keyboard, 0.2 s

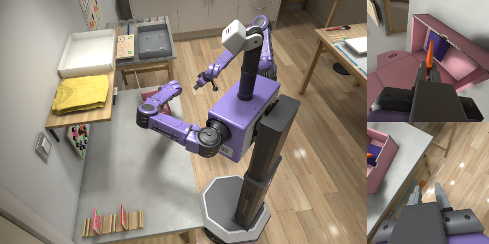R 34 1027 1232, -44 82 37, 64 0 77, 34. L -213 1023 1136, -53 70 47, 27 67 -69, 11. Base. Camera 1150, -4 74 67, 100 6 0

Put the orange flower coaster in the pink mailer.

L> a5 f25 w13 e1 x11
